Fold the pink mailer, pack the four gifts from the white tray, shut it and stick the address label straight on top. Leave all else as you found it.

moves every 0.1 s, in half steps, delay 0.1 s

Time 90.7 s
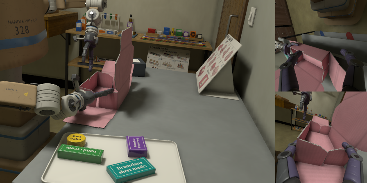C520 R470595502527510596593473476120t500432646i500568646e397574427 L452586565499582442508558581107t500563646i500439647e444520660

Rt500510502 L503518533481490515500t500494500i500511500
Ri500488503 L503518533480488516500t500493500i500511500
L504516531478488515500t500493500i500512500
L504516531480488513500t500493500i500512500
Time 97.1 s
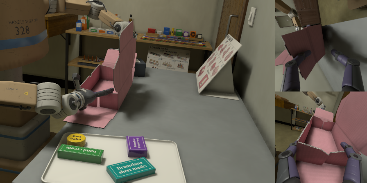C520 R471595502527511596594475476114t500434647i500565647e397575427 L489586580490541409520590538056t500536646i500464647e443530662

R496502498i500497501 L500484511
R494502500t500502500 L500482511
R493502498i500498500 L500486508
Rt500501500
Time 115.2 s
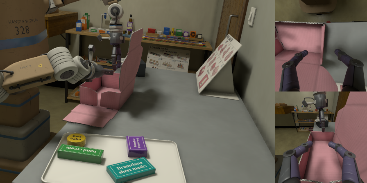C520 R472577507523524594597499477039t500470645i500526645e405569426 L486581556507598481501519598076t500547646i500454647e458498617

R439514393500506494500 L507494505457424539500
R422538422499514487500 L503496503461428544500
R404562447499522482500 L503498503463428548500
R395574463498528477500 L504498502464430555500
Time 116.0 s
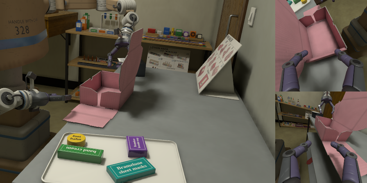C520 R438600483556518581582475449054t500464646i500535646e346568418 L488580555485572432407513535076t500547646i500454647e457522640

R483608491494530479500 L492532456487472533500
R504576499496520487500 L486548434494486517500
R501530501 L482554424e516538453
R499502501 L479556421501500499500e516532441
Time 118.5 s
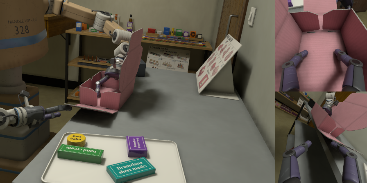C520 R447605477561519577563430468054t500464646i500535646e352570417 L482605521483566427403500522076t500547646i500453647e461542616

R545438483440448447500
R556440489446444444500e619466466 Li500498501
R567442498453442440500i500502501
R584440515459444432500i500503501
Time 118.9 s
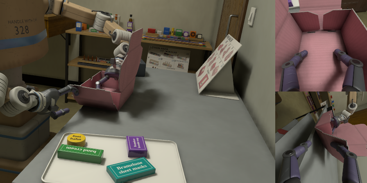C520 R457594475539532587531407520053t500464646i500534646e375562409 L482605521484566426402500522076t500546646i500453647e461542616

R589442532471450434500 Lt500498500
R569452551489466459500
R543464561501480483500i500503500
R520478563 Li500498501
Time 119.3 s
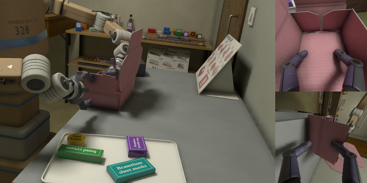C520 R471585484525531592494406534054t500464646i500535647e398559415 L482605521484566426402501522076t500547646i500454647e461542616

R508488555499498499500
R504496545493500501500
R504500537487502504500 Li500499501
R504504531477504505500
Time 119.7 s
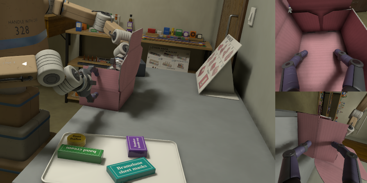C520 R473584493524535591495407537057t500464646i500537647e402561418 L482605521484566426402501522076t500547646i500454647e461542616

R503506530467504506500
R503510530460506507500i500499500
R505512528454508510500i500498500
R505512526450508511500i500496500e567448525
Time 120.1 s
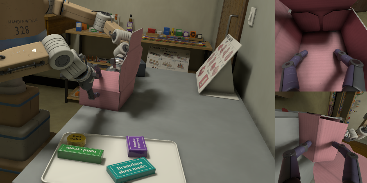C520 R474587499525559577501420560058t500464646i500539647e410557421 L482605521484566426402501522076t500547646i500453647e461542616

R505510523447508511500e577428533
R505512520443508512500t500503500i500496500e584414547
R504514519443508512500t500507499i500492499e587410567
R504514519443508512500e583406584
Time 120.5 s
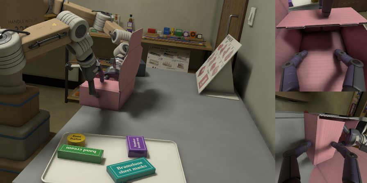C520 R475591502523585548511449585053t500466646i500535646e426541430 L482605521484566426402501522076t500547646i500454647e461542616

R504512516450508511500t500507499i500492499e569414589
R504508510469504507500t500505500i500496500e541452565
Rt500503500i500500501e516484529
Rt500502500i500503501
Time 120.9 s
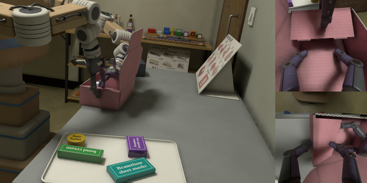C520 R476593503519595525516471595047t500467646i500531646e435529441 L482605521484566426402501522076t500546646i500453647e461542616

Li500500501
Rt500501500i500503500 Li500500501
Li500501500
Rt500501500 Li500501500
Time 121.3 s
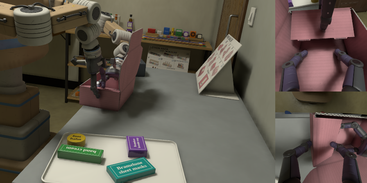C520 R476593503519595525516471595051t500466646i500534646e435529442 L482605521484566426402501522076t500547646i500454647e461542616

Ri500501500 Li500501500
R498500504499500501500t500505499i500495499 Lt500498501i500500501
R500504506489502502500t500506499i500493499e513482529
R500510506480506505500t500507499i500492499
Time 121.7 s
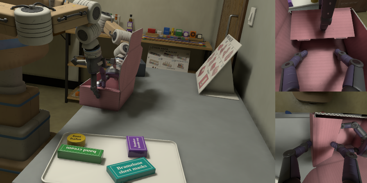C520 R476593503519596522517475595050t500467646i500533646e436528444 L482605521483566426403500522076t500546646i500453646e461542616

R501512504476506506500
R500514503476504506500i500495500 Li500501500
R499516501480502505500i500497500 Lt500498500
R499520499486502505500e508482539
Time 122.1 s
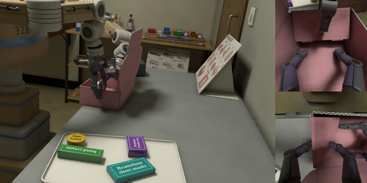C520 R476595502516599505520492598043t500469645i500529646e440521455 L482605521483566426403500522076t500546646i500453646e461542616

R497522497491502502500t500507499i500496499e505492523
R496524496494502503500e504500516 Lt500498500i500501501
R495524494t500506500i500495500e505504509
R495526494497500503500t500506500i500494500e501504507
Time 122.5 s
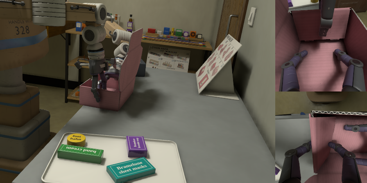C520 R476600501515599499521497598036t500474645i500527645e440520458 L482605521483566426403500522076t500546646i500453646e461542616

R496522496t500506499i500493499e504504507 Li500502501
R496518498t500507499i500491499e501504504
R496512498503500500500t500508498i500490498e497502494
R496504498506500500500t500509498i500491499e499496490
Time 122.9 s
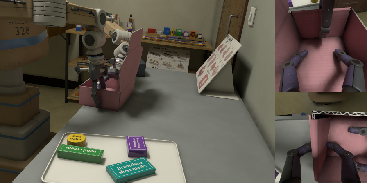C520 R476603500514599499521498598025t500478645i500520644e440520458 L482605521484566426402500522076t500547646i500454646e461542616

R496500498507500499500t500510497i500491498e496492484 Li500502501
R496500498510498499500t500511497i500489497e495492477
R496498498510498499500t500512497i500487497
R496496498i500485496e498490483
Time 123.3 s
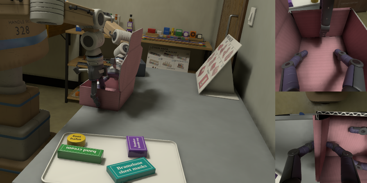C520 R476603500516599504521493598023t500481645i500520645e439518454 L482605521484566426402500522076t500547646i500454646e461542616

R496496498t500513496i500483494e499488496
R496496498499500501500t500514495i500480493e500488508
Rt500515494i500480492
Rt500516494i500478491
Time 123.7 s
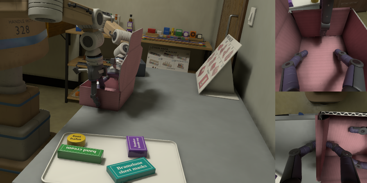C520 R476603500515599504521493598021t500482645i500519645e439516454 L482605521484565426402500522076t500547646i500454647e461542616

Li500502501
Rt500517493i500476490
Rt500518493i500474489
hold
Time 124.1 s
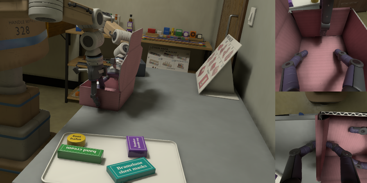C520 R476603499515599504521493598020t500482645i500519645e439515454 L482605521484566426402501522076t500547646i500454647e461542616

R497496503t500519492i500473488 Lt500497501
R497492506t500520491i500472487
R498492507t500521490i500471486
hold
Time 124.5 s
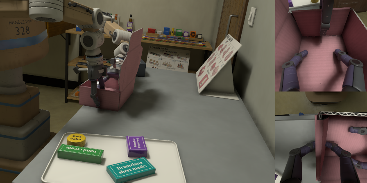C520 R476603499515599503521494598016t500482645i500515645e439515455 L482605521483566426402500522076t500547646i500454647e461542616

Rt500523489
Rt500524488i500478488 Lt500497500
Rt500525487
Rt500528485i500481490
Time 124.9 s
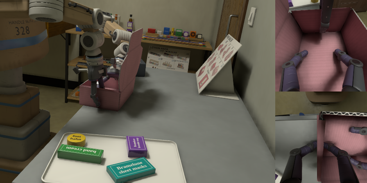C520 R476603499515599503521494598004t500484645i500505641e439515455 L482605521484566427403500522076t500547646i500454647e461542616

R500490508t500529485
R500488508t500529484i500480489
Rt500529484i500478488 Lt500496500
R500488511t500530483i500477486 Li500501501
Rt500530482i500476485
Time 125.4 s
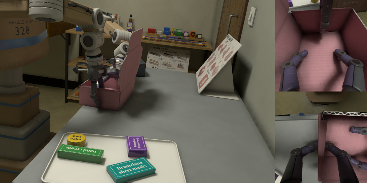C520 R475603499515599503521494598003t500486645i500505642e439515455 L482605521484566427402501522076t500547646i500454647e461542617

Rt500531482i500475485
R500488508t500531481i500474484
hold
hold
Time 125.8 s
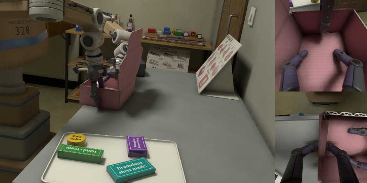C520 R475603500515599503521494598003t500487645i500506643e439515455 L482605521484566426402501522074t500545646i500454647e461542616

R500492503 L496512504t500499500
R501498501500500500500 L500508506504498502500
R527498497500498500500 L522506504504496502500t500500501i500502500
R558496492500494500500 L551506499503492500500
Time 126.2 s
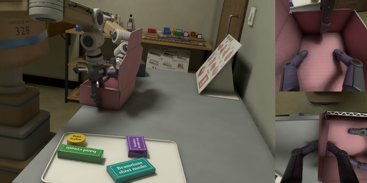C520 R477603499514599503520494598003t500488644i500507643e439516456 L484605521485566427402501521073t500545646i500455647e462542616

R581498488500490500500i500472482 L570506493503490500500t500501501
R581498488499490499500 L572504493503490500500i500499500
R557496491 L552482509i500498500
R523496495500498497500 L523454531500496500500
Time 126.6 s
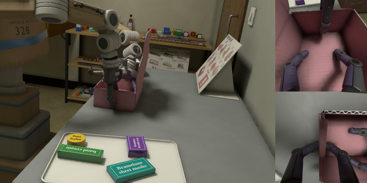C520 R492603497514599504514494599003t500489644i500508643e441517464 L497605520488567426401500515074t500546647i500456647e462539606

L508426550490498501500t500500499i500498500e505468564
L503418560476500503500t500501499
L502418550466502504500
L499428528462502506500
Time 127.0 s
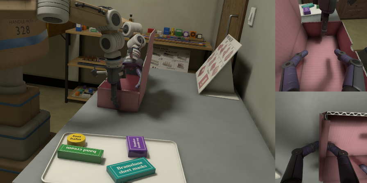C520 R493603497515599504514494599003t500489644i500508643e441517464 L499589530488556418401500514076t500546646i500454647e462536622

L491452478464500506500
L482482427472500505500
L477500396479500503500
L477504390480500502500
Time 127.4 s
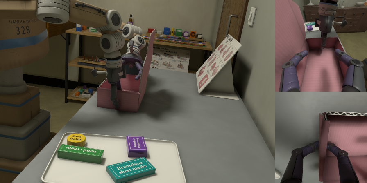C520 R493603497515599504514494599003t500489644i500508643e441517464 L497583519486537408401500515076t500547646i500454647e461543619

L477504393480500502500
L477502399480500502500
L483502429486498502500
L490500468
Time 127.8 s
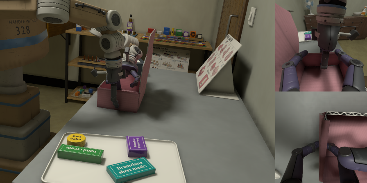C520 R493603497515599504514494599003t500489644i500508643e441517464 L493584499485525404401500515076t500547646i500454647e459549603

Rt500529481i500471483
hold
hold
R497498500
L497502503
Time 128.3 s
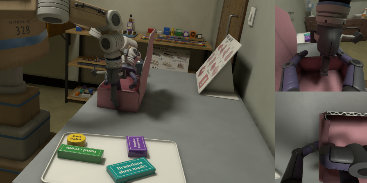C520 R493603497515599504514494599003t500489644i500508643e441517464 L493584499486524404401500515076t500547646i500454647e459550602

L500512506
L500520508500498500500
L497520506
Ri500472484 L497516503
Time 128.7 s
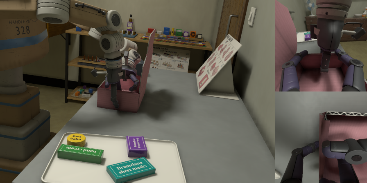C520 R493603497515599504514494599003t500489644i500508643e441517464 L494588500487524404401500514076t500547646i500454647e458551602

L496510501
hold
hold
hold
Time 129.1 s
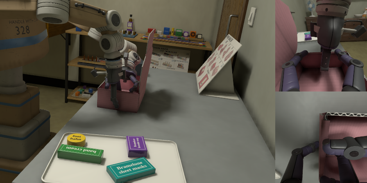C520 R493603497515599504514494599003t500489644i500508643e441517464 L494588500487523404401500514076t500547646i500454647e458552602

R499498501t500524486i500476488 L496510501t500499500
R500498503t500510495i500490496
Rt500499500i500501500 L496512501
R499498501t500497500i500503500 L496514501
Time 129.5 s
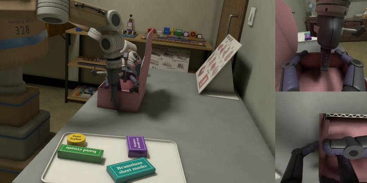C520 R493603497515599504514494599005t500487645i500508643e441517465 L494588500487523404401500514076t500547646i500454646e458552601

Rt500496500i500505501 L496516501
R497500497t500487500i500516502 Lt500499501
Rt500484501i500517503 L496518501
R497498497t500489501 L496516501
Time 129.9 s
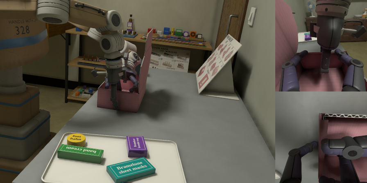C520 R493603497515599504514494599029t500475645i500521645e441517464 L494588499486522403401500514076t500547646i500454646e458552601

Rt500496501 L496508501
L496498501
Rt500501500 L496484501
L497470508
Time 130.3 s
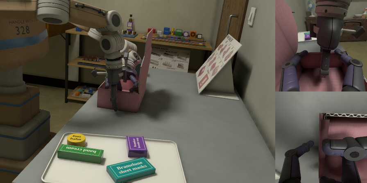C520 R493604497515599504514494599040t500471646i500527646e441517464 L494587500486524404401499514076t500546647i500454647e458551602

L504466540509500498500e512474546
L508476577514500498500t500500499e516466570
L513482600517500498500t500501499e511462577
L513484602517500498500e506462568
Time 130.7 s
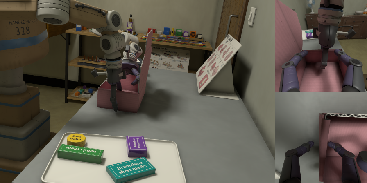C520 R493603497515599504514494599039t500471646i500527646e441517464 L496583512488532406401500513076t500546646i500454647e460546616

L513482600517502498500e502458561
L515484598517502498500
L515484598517502498500
L513482591514502498500
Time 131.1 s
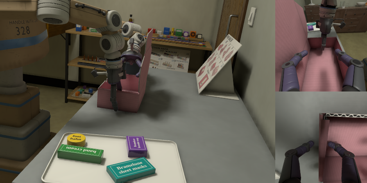C520 R493603497515599504514494599039t500471646i500527646e441517464 L499580533488543410401500513077t500547646i500454647e460538629

L506488560510500499500
L499494523
hold
L497498497
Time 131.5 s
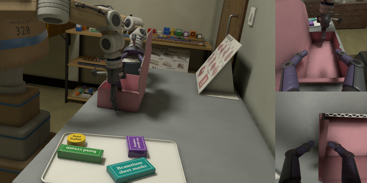C520 R493603497515599504514494599039t500471646i500527646e441517464 L501579541488547412401500513077t500547646i500454647e459535633

hold
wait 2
R494498497 L496496496
hold
hold
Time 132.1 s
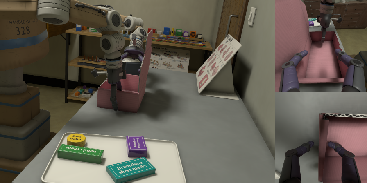C520 R493603497515599504514494599039t500471646i500527646e441517464 L501579541488547412401500513077t500547646i500454647e460535633

hold
R497470500 L488492525507518469500t500494500i500506500
R497440500 L478484550515536440500t500488500i500512500
R496408498e491442508 L473478563518546426500t500488500i500512500
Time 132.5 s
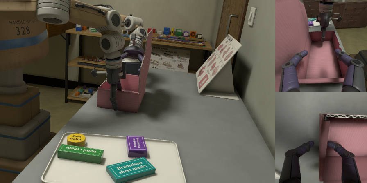C520 R493600497515599504514494599039t500471646i500527646e440514463 L500579544488551415403513521071t500544646i500456647e459530637

R493398493e486428508 L472478564519548423500t500488500i500512500
R489420459e482438481 L473480563520550424500t500489500i500512500
R482458421497500500500 L471482560520550430500t500496500i500507499
R479484394 L470480555521554431500t500486496i500522493
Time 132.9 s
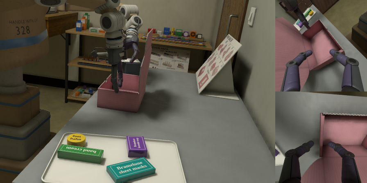C520 R492583492515599503514495599039t500471646i500527646e436501457 L495575558493567426435554554042t500529646i500471647e454518647

R476496389496500501500 L467480555522558436500t500496499i500506499e475444526
R476498389 L465480557525560439500t500485496i500520494e474444524
R477498390496502501500 L465480557525562442500t500504502i500493503e474450519
R476500386496502501500 L462482557526566443500i500492503e474456516
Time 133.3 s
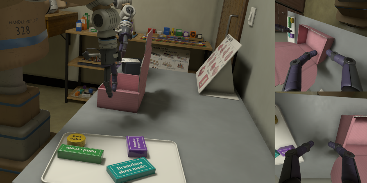C520 R488582469515599501514497599039t500471646i500527646e430500441 L489572570500579439491561579015t500518643i500486643e448507653

R475500387 L464482555528568447500e474458513
R477500390496500501500 L465482554532570452500
R479500394 L464480558533572453500
R484498433 L464480558533572456500
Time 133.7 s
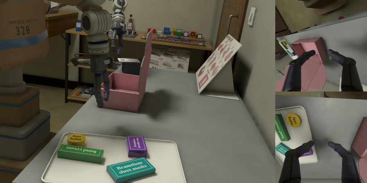C520 R483583446514599499515499599039t500471646i500527646e423501429 L482569582506589455550537578033t500525646i500476647e441499657

R491498476 L467482552531568460500
L477488534521546473500
hold
hold
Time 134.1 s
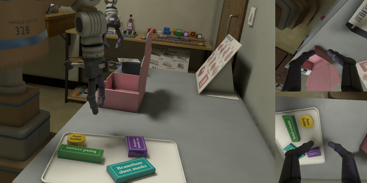C520 R482583440514599498515500599039t500471646i500527646e421501427 L477567591513593467582509556033t500525646i500475647e437496660

L499498499
hold
hold
R499496501
R500496503
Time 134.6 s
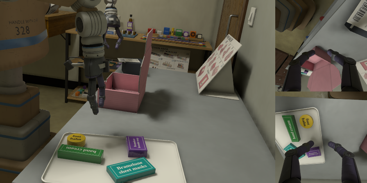C520 R482583440514599498515500599039t500471646i500527646e421501427 L477567591512594467582509557033t500525646i500475647e437496659

hold
hold
hold
B503500500
B511500501
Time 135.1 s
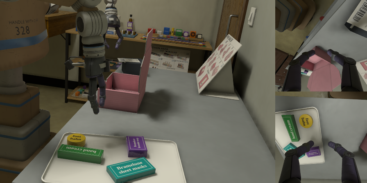C520 R482583441514599498515500599039t500471646i500527646e422501428 L477567591512594467582509557033t500525646i500475647e437496659

B521500503
B528501504
B529501504
B523501503
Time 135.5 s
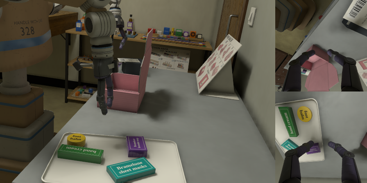C520 R492583440514599498514500599039t500471646i500527646e433501427 L486567591512594467581509557033t500525646i500475647e446496658

B513500502
hold
R492494500
hold
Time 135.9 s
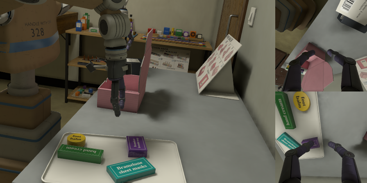C520 R497582440514599498514500599039t500471646i500527646e436501426 L489567591513594467581509558033t500525646i500475647e449496659

hold
hold
hold
hold
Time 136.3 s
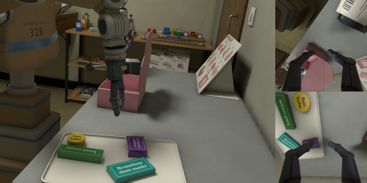C520 R497583440514599498514500599039t500471646i500528646e437501427 L490567591513594467581509558033t500525646i500475647e449496658

R474530507
R451562515500502500500
R446576515
R456568511
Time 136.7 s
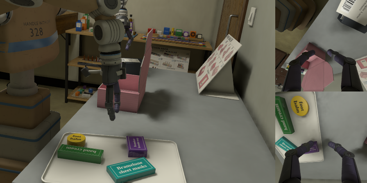C520 R491591442514599498514500599039t500471646i500528646e434506422 L490567591513594467581509558033t500525646i500475647e449496658

R473554506
R486544505
R494532505
R497524508
